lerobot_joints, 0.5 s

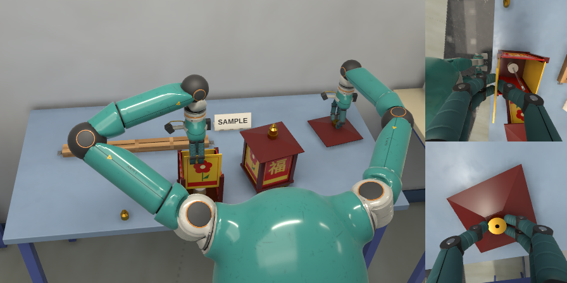R joints 114 64 -86 52 102 -87 21, 657 -375 50, 0 0 -100, 99 -14 0, 25, tips 0 -21 146, 12 22 146, -12 22 147. L joints 147 88 -78 128 -46 100 76, 321 202 250, -8 -1 -100, 100 1 -8, 0, tips 0 8 145, 12 -6 146, -12 -6 146. Torso joints 362. Base. Camera -668 324 1241, 72 -12 -68, -14 -99 3
{"right_j1.pos": 113.8, "right_j2.pos": 64.4, "right_j3.pos": -85.6, "right_j4.pos": 52.1, "right_j5.pos": 101.9, "right_j6.pos": -86.5, "right_j7.pos": 20.8, "right_grip.pos": 20, "right_thumb_x.pos": 0.0, "right_thumb_y.pos": -20.7, "right_thumb_z.pos": 145.9, "right_index_x.pos": 11.5, "right_index_y.pos": 21.7, "right_index_z.pos": 146.4, "right_middle_x.pos": -11.5, "right_middle_y.pos": 21.6, "right_middle_z.pos": 146.6, "left_j1.pos": 147.4, "left_j2.pos": 87.9, "left_j3.pos": -77.6, "left_j4.pos": 127.6, "left_j5.pos": -46.0, "left_j6.pos": 100.3, "left_j7.pos": 76.4, "left_grip.pos": 0, "left_thumb_x.pos": 0.0, "left_thumb_y.pos": 8.0, "left_thumb_z.pos": 144.5, "left_index_x.pos": 11.5, "left_index_y.pos": -5.7, "left_index_z.pos": 146.4, "left_middle_x.pos": -11.5, "left_middle_y.pos": -6.0, "left_middle_z.pos": 146.1, "t1.pos": 361.6, "forward.pos": 0.0, "left.pos": 0.0, "turn_left.pos": 0.0}

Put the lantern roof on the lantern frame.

{"right_j1.pos": 114.0, "right_j2.pos": 64.5, "right_j3.pos": -85.6, "right_j4.pos": 52.3, "right_j5.pos": 101.9, "right_j6.pos": -86.6, "right_j7.pos": 20.8, "right_grip.pos": 5, "right_thumb_x.pos": 0.0, "right_thumb_y.pos": 4.6, "right_thumb_z.pos": 134.7, "right_index_x.pos": 11.5, "right_index_y.pos": 3.7, "right_index_z.pos": 140.7, "right_middle_x.pos": -11.5, "right_middle_y.pos": 2.6, "right_middle_z.pos": 139.7, "left_j1.pos": 139.9, "left_j2.pos": 89.8, "left_j3.pos": -83.8, "left_j4.pos": 137.7, "left_j5.pos": -56.6, "left_j6.pos": 88.7, "left_j7.pos": 77.2, "left_grip.pos": 0, "left_thumb_x.pos": 0.0, "left_thumb_y.pos": -14.8, "left_thumb_z.pos": 130.5, "left_index_x.pos": 11.5, "left_index_y.pos": 13.7, "left_index_z.pos": 136.1, "left_middle_x.pos": -11.5, "left_middle_y.pos": 12.4, "left_middle_z.pos": 136.6, "t1.pos": 360.9, "forward.pos": 0.0, "left.pos": 0.1, "turn_left.pos": 0.0}
